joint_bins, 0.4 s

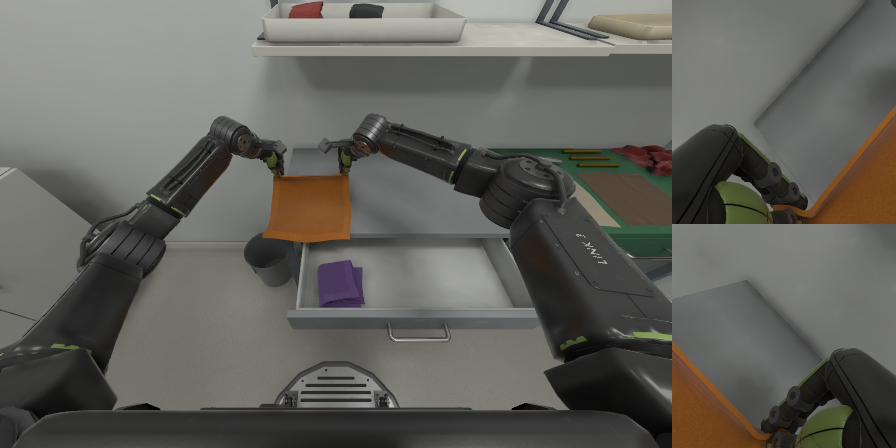R joints 86 15 -90 63 59 -51 43, 681 -27 850, 11 4 -99, 95 28 12, 0, tips 13 40 125, 24 49 125, 6 52 126, -10 43 56, -22 42 51. L joints 64 28 -49 71 47 -64 15, 677 181 847, 11 -2 -99, -96 27 -11, 0, tips 14 -39 125, 24 -48 125, 6 -51 126, -10 -43 56, -22 -42 51. Torso joints 315. Base. Head 0 50. Camera 101 1 1279, 64 0 -77, 0 -100 0

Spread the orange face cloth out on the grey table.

129 132 128 138 123 126 135 0 128 128 128 128 128 128 128 128 128 128 128 128 128 128 128 125 132 130 137 128 127 132 1 128 128 128 128 128 128 128 128 128 128 128 128 128 128 128 128 128 128 128 128 128
